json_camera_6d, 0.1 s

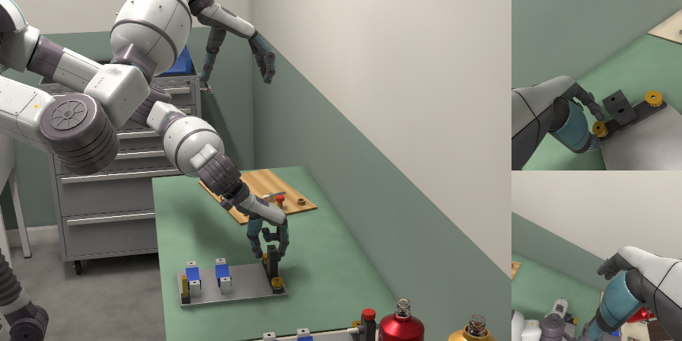R -46 -220 1550, 1 93 37, 100 -2 3, 119, tips 21 -14 152, 30 130 154, 6 130 155. L 32 212 1742, 2 93 38, -98 9 -17, 10, tips 9 -36 154, 34 -80 155, 9 -55 88. Camera 892, -2 -93 -37
{"right": {"position": [-0.046, -0.220, 1.550], "rotation": [-0.034, -0.372, 0.928, 0.999, -0.024, 0.027], "gripper": 0.119, "thumb": [0.021, -0.014, 0.152], "index": [0.030, 0.130, 0.154], "middle": [0.006, 0.130, 0.155]}, "left": {"position": [0.032, 0.212, 1.742], "rotation": [0.187, 0.370, -0.910, -0.982, 0.086, -0.167], "gripper": 0.010, "thumb": [0.009, -0.036, 0.154], "index": [0.034, -0.080, 0.155], "middle": [0.009, -0.055, 0.088]}}

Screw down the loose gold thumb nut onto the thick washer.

{"right": {"position": [-0.045, -0.220, 1.549], "rotation": [-0.033, -0.372, 0.928, 0.999, -0.024, 0.026], "gripper": 0.119, "thumb": [0.021, -0.014, 0.152], "index": [0.030, 0.130, 0.154], "middle": [0.006, 0.130, 0.155]}, "left": {"position": [0.032, 0.212, 1.742], "rotation": [0.186, 0.369, -0.910, -0.982, 0.085, -0.166], "gripper": 0.015, "thumb": [0.021, -0.033, 0.153], "index": [0.023, -0.081, 0.154], "middle": [0.009, -0.055, 0.087]}}
